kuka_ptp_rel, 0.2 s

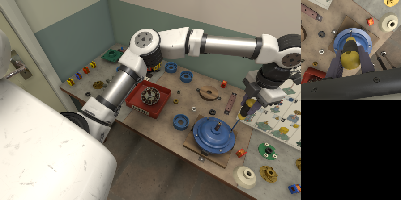R joints -2 114 89 78 66 96 -33, 674 -366 1029, -1 1 -100, -70 -71 0, 30. Torso joints 574. Base. Camera 199 -266 1499, 54 34 -77, 53 -85 -1

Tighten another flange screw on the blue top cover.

PTP_REL {A1 0.17, A2 -0.45, A3 -0.55, A4 0.33, A5 0.75, A6 0.38, A7 -25.37}
GRIP(20.3)
SET_torso({t1 1.0})
